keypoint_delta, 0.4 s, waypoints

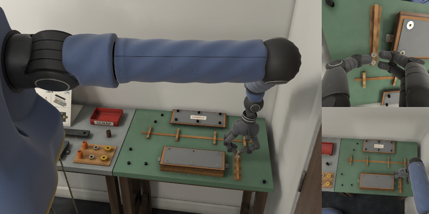R 311 1037 1127, -12 99 3, -98 -12 17, 14, tips 0 -19 159, 15 17 160, -15 17 160. Base. Camera 1909, -2 57 82, 100 3 0

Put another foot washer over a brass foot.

R500542500495499501504500499t500500500i500500500m500501500 B500500500
